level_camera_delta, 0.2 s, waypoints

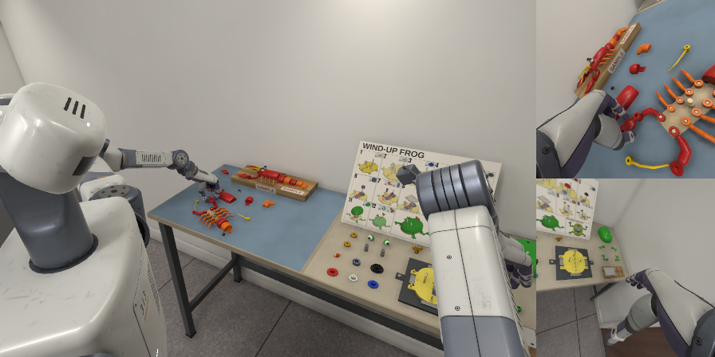R 314 396 364, 0 100 0, 96 0 29, 96, tips 15 -12 123, 21 106 124, 4 106 125, -13 107 122, -28 104 102. L -257 668 1077, 0 100 0, -89 0 -46, 12, tips 15 -28 125, 15 -65 126, 6 -45 63, -10 -43 56, -22 -42 51. Base. Camera 685, -2 48 88, 100 3 0

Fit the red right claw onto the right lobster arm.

R500500500 L500500500500500500504t500503500i500497500m500500500r500501500l501501500 B500500500
